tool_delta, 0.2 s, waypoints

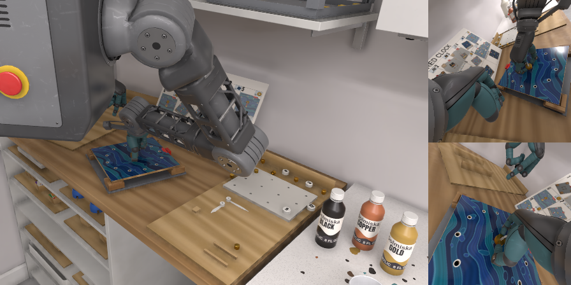R -218 592 1045, 1 100 0, -15 0 99, 15, tips 17 26 106, 18 67 108, 7 44 73, -10 40 65. L -314 499 1183, 0 100 0, -99 0 12, 0, tips 21 -44 80, 17 -48 124, 7 -44 74, -10 -40 66. Base. Camera 1522, 3 45 89, 100 -6 0

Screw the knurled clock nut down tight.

R500501499500501447499t500500500i500500500m500500499r500500500 L499500499t500500500i500500501m500500500r500500501 B500500500
